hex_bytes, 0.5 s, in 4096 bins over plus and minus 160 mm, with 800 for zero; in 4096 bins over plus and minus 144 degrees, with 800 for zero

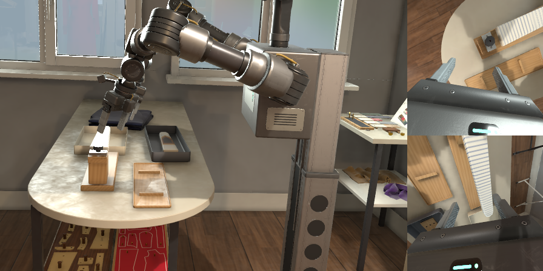R -290 395 1775, -34 94 -6, -93 -34 -11, 79. L -273 382 1488, -33 94 9, 49 9 86, 86. Base. Camera 614, 1 25 97, 100 -6 0

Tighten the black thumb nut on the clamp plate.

done
